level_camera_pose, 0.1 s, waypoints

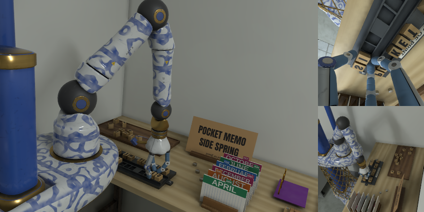R 46 570 984, 2 100 7, 53 -7 84, 26, tips 0 -43 146, 8 5 146, -9 5 146. Base. Camera 611, 3 30 95, 99 -10 0
R512642496502600507553493584026t500500500i500500500m500500500 B500500500

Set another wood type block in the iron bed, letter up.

R504635508502600506527494596027t500500501
